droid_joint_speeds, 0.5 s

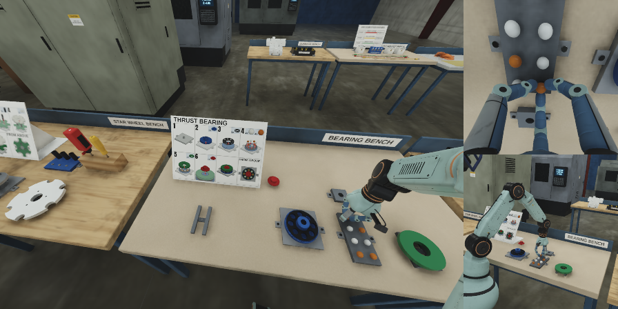R joints 13 23 106 3 42 -89, 445 -104 33, 0 0 -100, 27 96 0, 14, tips 0 -15 146, 14 8 146, -13 7 145. Torso joints 241. Base. Camera 52 236 632, 67 22 -70, 31 -95 0

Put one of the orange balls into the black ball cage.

[-0.28, -0.26, 0.15, -0.05, 0.11, 0.39, 1.00, 0.000, 0.000, 0.000, 0.000, 0.000, 0.000, 0.000, 0.000, 0.000, 0.000, 0.000, 0.000, 0.000]
